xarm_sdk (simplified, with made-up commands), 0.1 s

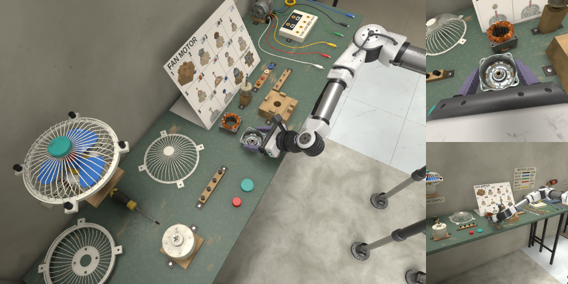R 795 280 39, 82 0 -57, 0 -100 -1, 75. Base. Camera 595 762 913, 31 -39 -87, -84 -53 -6
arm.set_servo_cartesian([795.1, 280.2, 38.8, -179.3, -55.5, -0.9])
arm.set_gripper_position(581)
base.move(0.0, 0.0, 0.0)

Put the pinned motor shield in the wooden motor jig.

arm.set_servo_cartesian([795.2, 280.3, 42.3, -179.0, -55.6, -1.0])
arm.set_gripper_position(506)
